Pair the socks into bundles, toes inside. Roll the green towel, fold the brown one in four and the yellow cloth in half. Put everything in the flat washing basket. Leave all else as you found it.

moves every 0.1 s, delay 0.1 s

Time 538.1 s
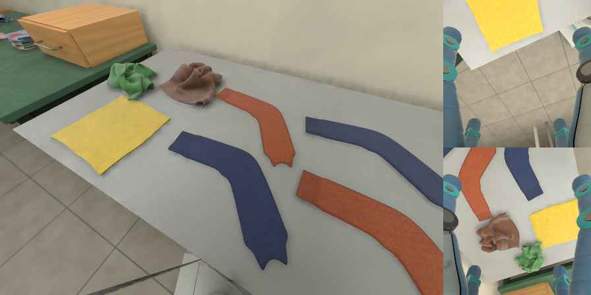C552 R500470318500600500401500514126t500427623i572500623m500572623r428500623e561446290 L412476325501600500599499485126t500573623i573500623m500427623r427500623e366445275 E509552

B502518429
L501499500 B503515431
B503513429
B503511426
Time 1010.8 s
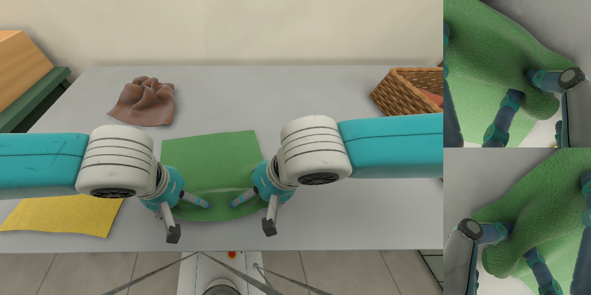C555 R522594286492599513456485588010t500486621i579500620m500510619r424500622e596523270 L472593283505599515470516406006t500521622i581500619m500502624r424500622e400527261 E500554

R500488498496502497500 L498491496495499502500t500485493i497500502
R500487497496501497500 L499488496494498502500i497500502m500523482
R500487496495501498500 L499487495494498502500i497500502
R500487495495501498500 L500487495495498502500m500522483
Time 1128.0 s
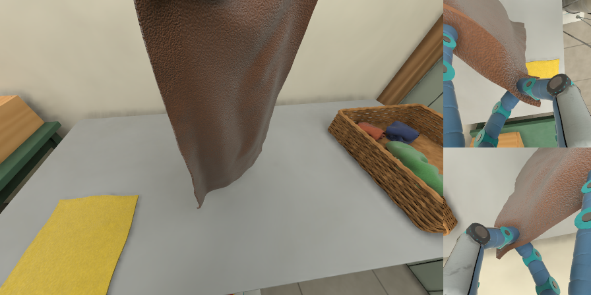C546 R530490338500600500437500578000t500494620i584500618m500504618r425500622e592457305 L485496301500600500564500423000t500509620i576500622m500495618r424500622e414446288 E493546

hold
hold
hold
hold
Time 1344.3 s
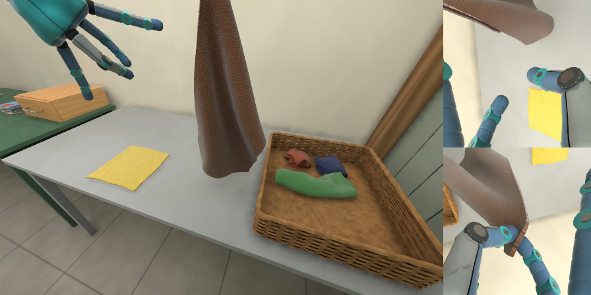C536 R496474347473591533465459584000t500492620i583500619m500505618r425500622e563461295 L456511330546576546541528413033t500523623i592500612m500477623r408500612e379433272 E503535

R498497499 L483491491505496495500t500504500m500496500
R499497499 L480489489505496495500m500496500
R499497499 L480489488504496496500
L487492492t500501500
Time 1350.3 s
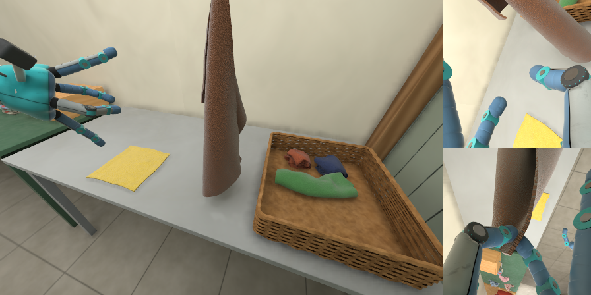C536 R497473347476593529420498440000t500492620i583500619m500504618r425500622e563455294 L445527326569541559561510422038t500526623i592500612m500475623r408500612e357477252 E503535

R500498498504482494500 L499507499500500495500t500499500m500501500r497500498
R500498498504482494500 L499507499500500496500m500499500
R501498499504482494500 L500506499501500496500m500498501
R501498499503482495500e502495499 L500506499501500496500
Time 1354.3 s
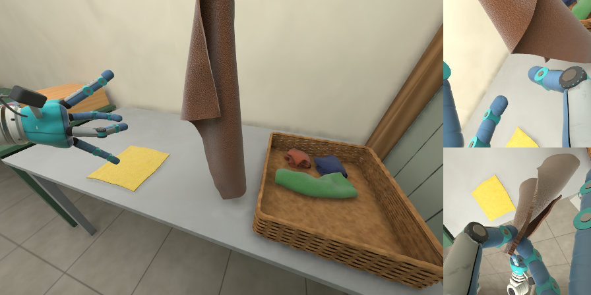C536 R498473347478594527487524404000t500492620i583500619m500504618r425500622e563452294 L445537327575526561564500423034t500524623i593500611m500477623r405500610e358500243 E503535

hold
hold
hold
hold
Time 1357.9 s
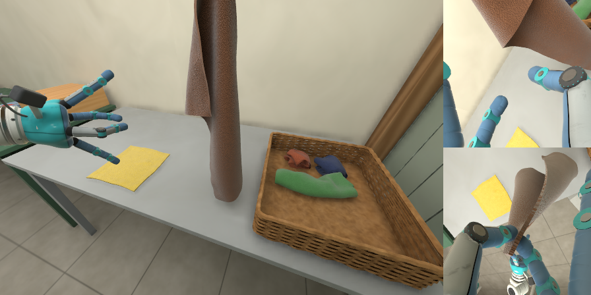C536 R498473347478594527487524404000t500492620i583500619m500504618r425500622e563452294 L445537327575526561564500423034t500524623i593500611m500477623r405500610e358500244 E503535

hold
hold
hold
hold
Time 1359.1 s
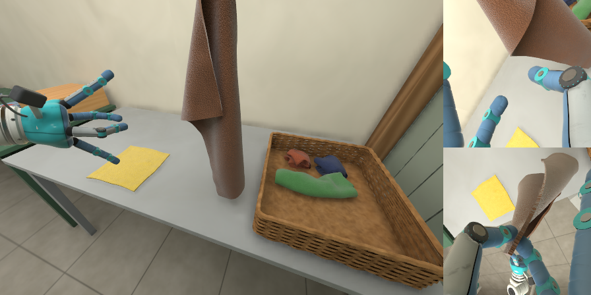C536 R498473347478594527487524404000t500492620i583500619m500504618r425500622e563452294 L445537327575526561564500423034t500524623i593500611m500477623r405500610e358500244 E503535

hold
hold
hold
R500499499499506502500 L503498499
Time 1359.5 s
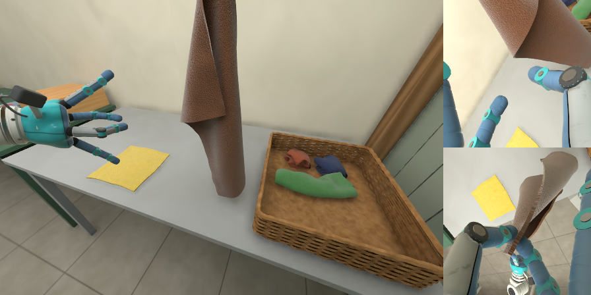C536 R498473347478594527487524404000t500492620i583500619m500504618r425500622e563452294 L445537327575526561564500423034t500524623i593500611m500477623r405500610e358500244 E503535

R500499499497512503500 L505499500501499500500i503500497m500501500r499500499
R500498499496514504500 L507499500501498499500t500499500m500501500r498500498
R499498499497515504500 L507499499501498499500m500500499
R500498498497515504500 L506499499501498499500m500499500
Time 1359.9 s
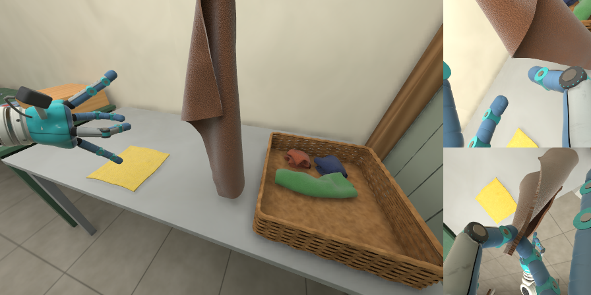C536 R498473347478594526470519407000t500492620i583500619m500504618r425500622e563453294 L447537327574525563565500424033t500524623i593500611m500477623r405500610e360503244 E503535

R500499498497514504500 L506499499m500501500r498500498
R500499499497514504500 L506500500501498499500m500500501
R500498499497515504500 L507500500
R500498499497515504500 L506499499501498499500r497500497
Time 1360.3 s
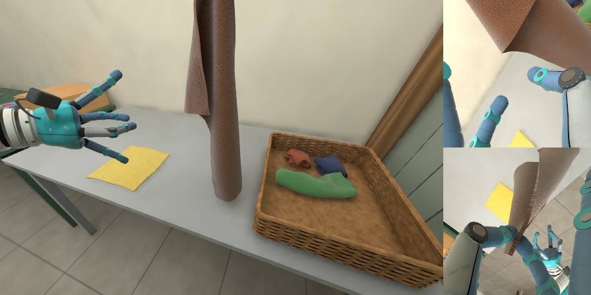C536 R497473347478594527452513413000t500492620i583500619m500504618r425500622e563453294 L449537327572523565567500425033t500523623i593500612m500477623r406500610e361505243 E503535

R500498498497514504500 L506498500m500502499r498500498
R500498498497514504500 L508499500501498499500t500499500m500501499r497500497
R500498499497514504500 L509499500501497499500
R500499499496514504500 L509499499501498499500
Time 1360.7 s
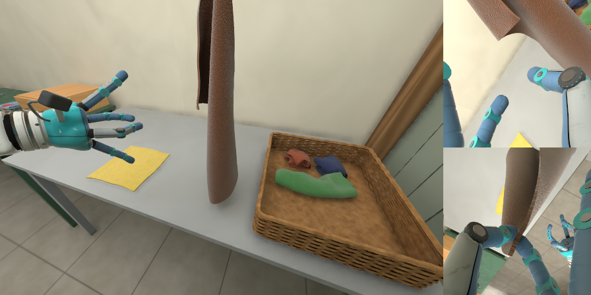C536 R498473347478594527431505427000t500491620i583500619m500504618r425500622e562454294 L452537328571521568569500428031t500523623i593500612m500478623r406500610e364511243 E503535

R500499499496515504500m500478482 L508500499502498499500r498500498
R500498499497515504500 L509500500502497499500t500497499i502500498m500505499r499500499e510518495
R500498499497514504500 L509500500501497499500t500501500i503500497m500499500r498500498e510517496
R500498499497514504500 L509499500501498499500t500497499i503500497m500504499r498500498
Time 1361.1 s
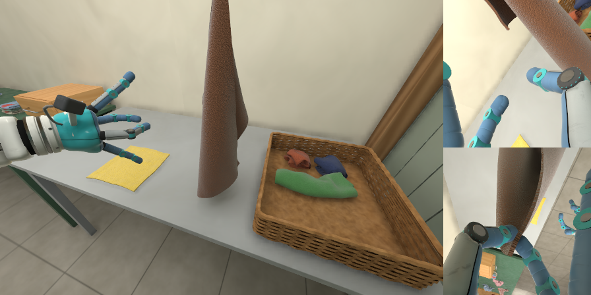C536 R498473347479594526419498442000t500491621i583500619m500504618r425500622e562454294 L456538328569519570572501430030t500522623i593500612m500479623r406500611e367516242 E503535

R500499499497514504500 L509499500501498499500t500501501i505500495m500498501r497500497
R500498499497515504500 L509499500501498499500m500499501
R500498498497515504500 L509499500502497499500i504500496m500499501r497500497
R500498498497514504500 L509499500502497499500t500499500
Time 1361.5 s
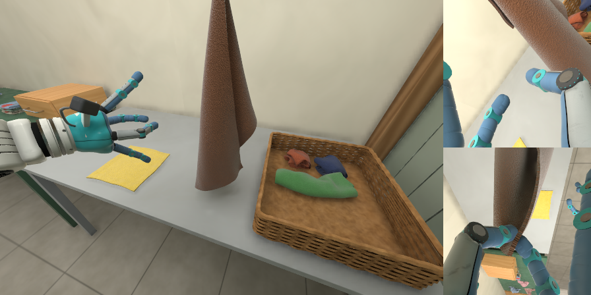C536 R498473347479594526407489464000t500491621i583500619m500503617r425500622e562455294 L460538329566517573574501433029t500522623i593500611m500479623r407500611e372523241 E503535

R500499498497514504500 L510500500501497499500t500499500
R500499499497514504500 L510500500501497498500
R500499499497514504500 L510500500501497498500t500499499m500502499
R500498499497515504500 L510499500502498499500t500499500m500501500
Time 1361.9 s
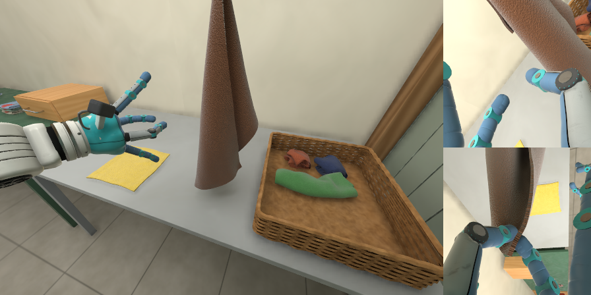C536 R497473347479594526403482485000t500491621i583500619m500503617r425500622e561455294 L464538329563514576577500436029t500521623i593500612m500479623r407500611e377529240 E503535

R500498499497515504500e502499499 L511499500502498499500
R500498499497514505500 L510499500501497499500
R500498499497514504500 L510500499501497499500t500499500m500501500
R501499499497515504500 L511499499502497499500
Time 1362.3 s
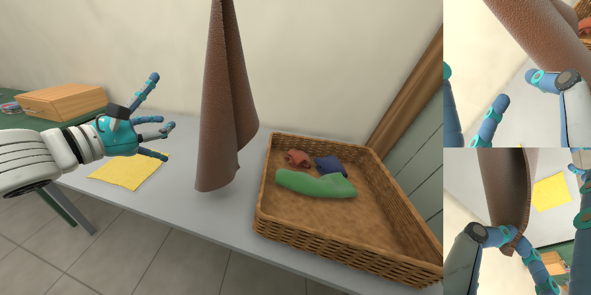C536 R497473347478594527403475507000t500492620i583500619m500503617r425500622e562455294 L468538330560511579579500439027t500520623i593500612m500480623r407500611e384534239 E503535

R500498499497514504500 L510499500501497499500
R500498499498508502500 L506499500
hold
R499498498500500500500 Lt500501500
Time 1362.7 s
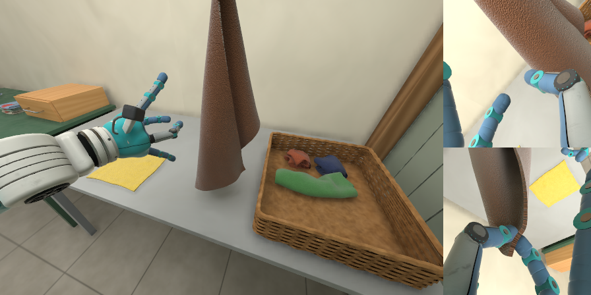C536 R498473347479594527407472523000t500492620i583500619m500503617r425500622e561455294 L472538330558509581581500442025t500519623i593500612m500481623r407500611e388538238 E503535

hold
hold
R501499499
hold
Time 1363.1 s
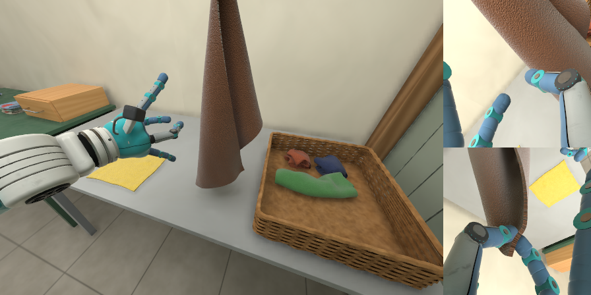C536 R497473347479594526407472523000t500492620i583500619m500503617r425500622e561455294 L472539330558510581581500442026t500520623i593500612m500481623r407500611e388537238 E503535

hold
hold
R500498499
hold
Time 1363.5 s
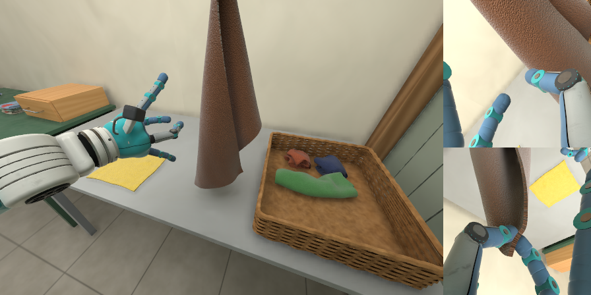C536 R498473347479594526407472523000t500492620i583500619m500503617r425500622e561456294 L472539330558510581581500442026t500520623i593500612m500481623r407500611e388537238 E503535

hold
hold
hold
hold
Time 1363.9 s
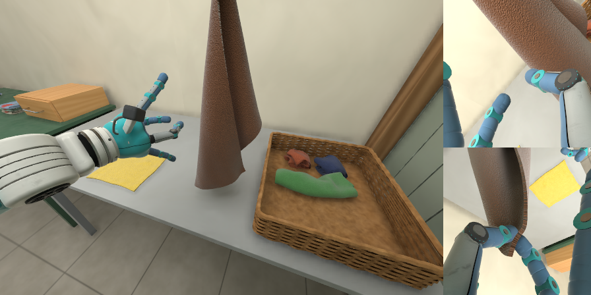C536 R498473347479594526407472523000t500492620i583500619m500503617r425500622e561455294 L472539330558510581581500442026t500520623i593500612m500481623r407500611e388537238 E503535

hold
hold
hold
hold
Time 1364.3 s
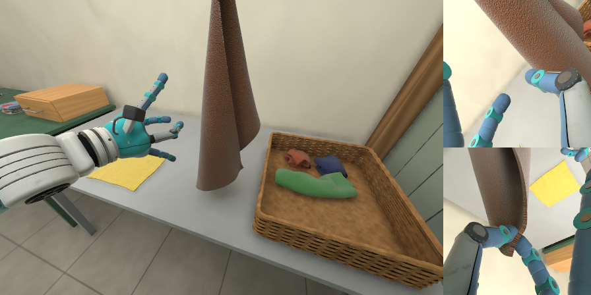C536 R498473347479594526407472523000t500492620i583500619m500503617r425500622e561455294 L472539330558510581581500442026t500520623i593500612m500481623r407500611e388537238 E503535

hold
hold
hold
hold
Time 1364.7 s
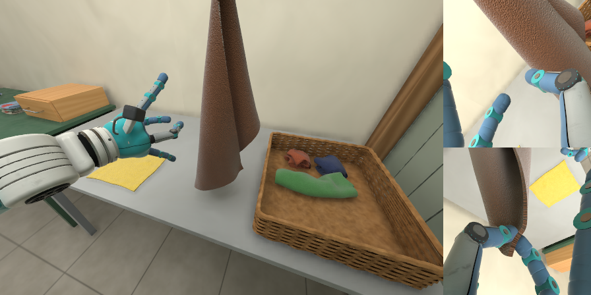C536 R498473347479594526407472523000t500492620i583500619m500503617r425500622e561455294 L472539330558510581581500442026t500520623i593500612m500481623r407500611e388537238 E503535

hold
hold
hold
hold
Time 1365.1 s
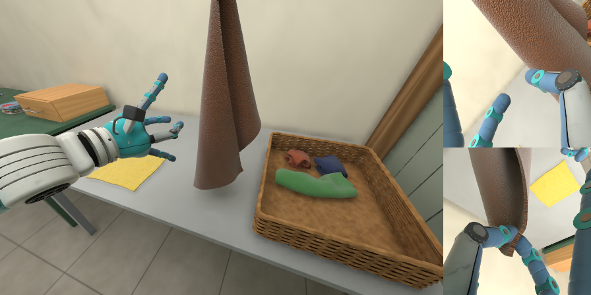C536 R498473347479594526407472523000t500492620i583500619m500503617r425500622e561455294 L472539330558510581581500442026t500520623i593500612m500481623r407500611e388537238 E503535

hold
hold
hold
hold
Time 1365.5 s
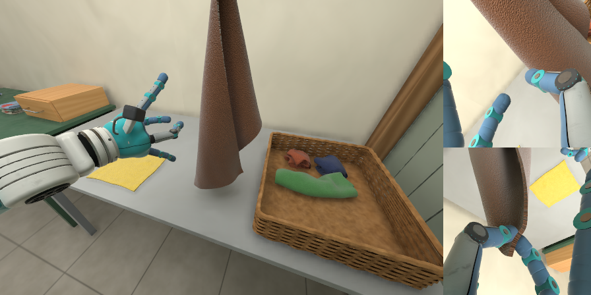C536 R498473347479594526407472523000t500492620i583500619m500503617r425500622e561455294 L472539330558510581581500442026t500520623i593500612m500481623r407500611e388537238 E503535

hold
hold
hold
hold
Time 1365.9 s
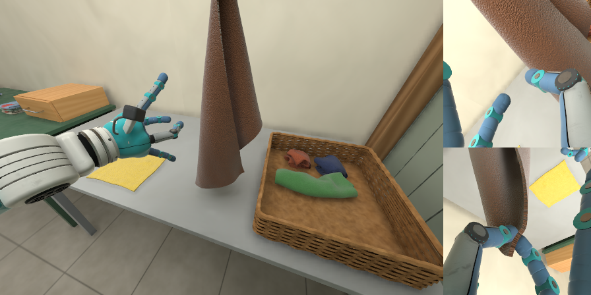C536 R498473347479594526407472523000t500492620i583500619m500503617r425500622e561455294 L472539330558510581581500442026t500520623i593500612m500481623r407500611e388537238 E503535

hold
hold
hold
hold
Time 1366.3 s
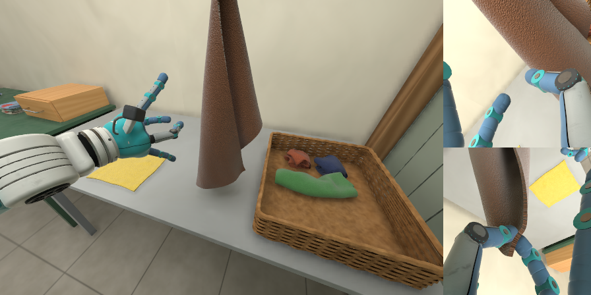C536 R498473347479594526407472523000t500492620i583500619m500503617r425500622e561455294 L472539330558510581581500442026t500520623i593500612m500481623r407500611e388537238 E503535

hold
hold
hold
hold
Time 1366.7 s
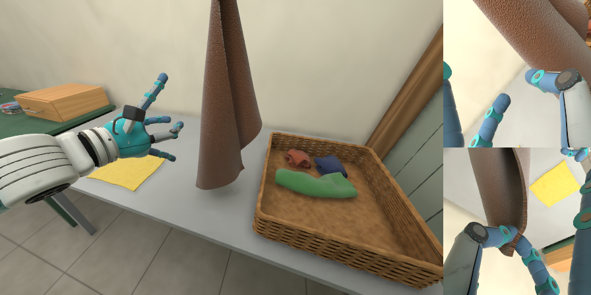C536 R498473347479594526407472523000t500492620i583500619m500503617r425500622e561455294 L472539330558510581581500442026t500520623i593500612m500481623r407500611e388537238 E503535

hold
hold
hold
hold
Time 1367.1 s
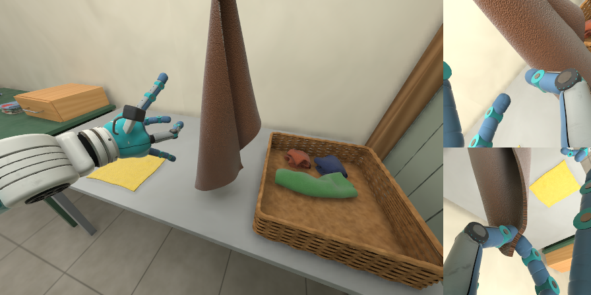C536 R498473347479594526407472523000t500492620i583500619m500503617r425500622e561455294 L472539330558510581581500442026t500520623i593500612m500481623r407500611e388537238 E503535

hold
hold
hold
hold
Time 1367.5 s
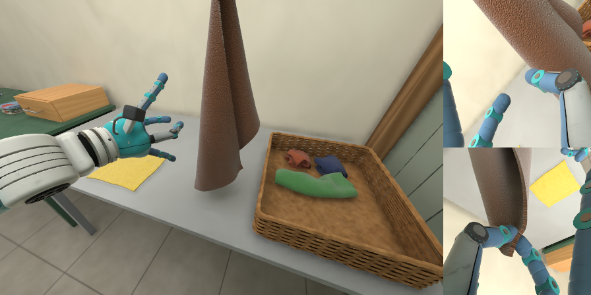C536 R498473347479594526407472523000t500492620i583500619m500503617r425500622e561455294 L472539330558510581581500442026t500520623i593500612m500481623r407500611e388537238 E503535

hold
hold
hold
hold
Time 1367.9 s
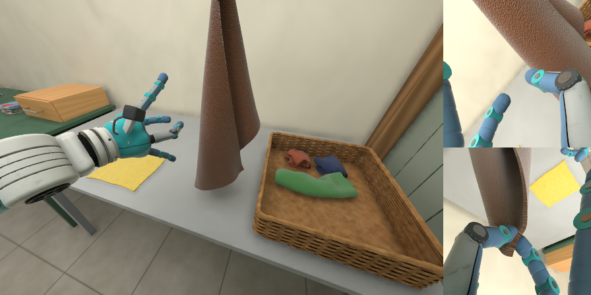C536 R498473347479594526407472523000t500492620i583500619m500503617r425500622e561455294 L472539330558510581581500442026t500520623i593500612m500481623r407500611e388537238 E503535

hold
hold
hold
hold
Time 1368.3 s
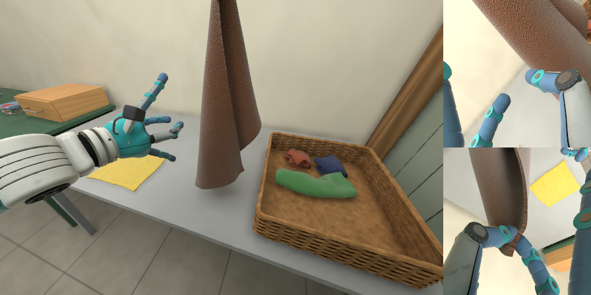C536 R498473347479594526407472523000t500492620i583500619m500503617r425500622e561455294 L472539330558510581581500442026t500520623i593500612m500481623r407500611e388537238 E503535

hold
hold
hold
hold
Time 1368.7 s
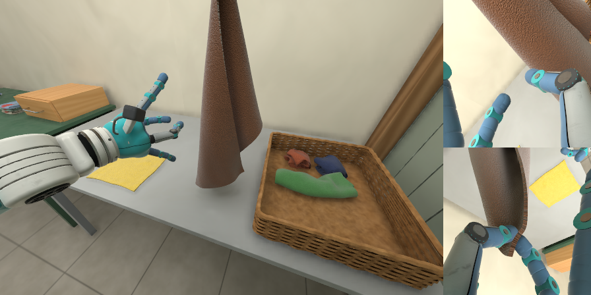C536 R498473347479594526407472523000t500492620i583500619m500503617r425500622e561455294 L472539330558510581581500442026t500520623i593500612m500481623r407500611e388537238 E503535

hold
hold
hold
R500498499500498500500
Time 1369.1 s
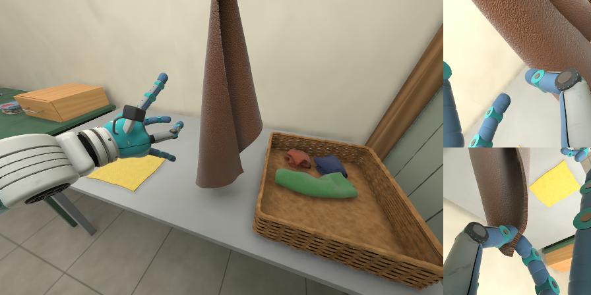C536 R498473347479594526407472523000t500492620i583500619m500503617r425500622e561455294 L472539330558510581581500442026t500520623i593500612m500481623r407500611e388537238 E503535

R500498499500496500500
R500498498500495500500
R500499498500495500500
R501499498500492500500
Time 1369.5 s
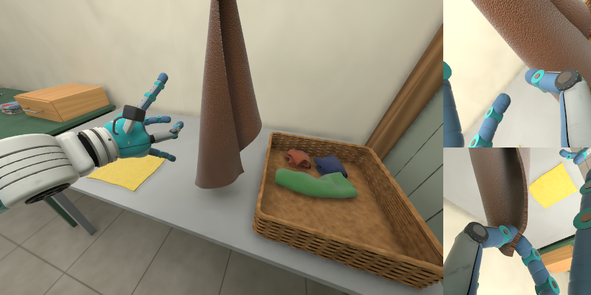C536 R498473347477594525406472518000t500492620i583500619m500503617r425500622e562456294 L472539330558510581581500442026t500520623i593500612m500481623r407500611e388537238 E503535

R501498499500490500500
R500498499500490500500
R500498498500490500500
R500498498500489500500
